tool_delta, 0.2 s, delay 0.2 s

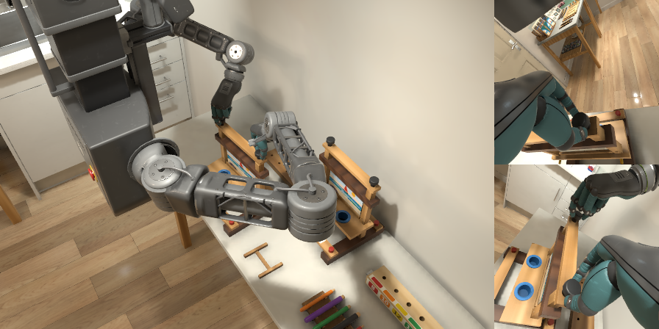R 5 1054 1024, 0 100 0, -38 0 93, 11, tips 16 28 125, 16 65 125, 7 45 63, -10 43 55. L -115 1053 1183, 0 100 -1, 51 1 86, 8, tips 16 -34 123, 15 -69 125, 7 -45 63, -10 -43 56. Base. Camera 1366, -2 73 68, 100 3 0

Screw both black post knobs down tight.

R500500500500500500512t500491500i500508500m500498506r500499504 L500500501500500501506t500503499i500493500m500500500r500500500 B500500500
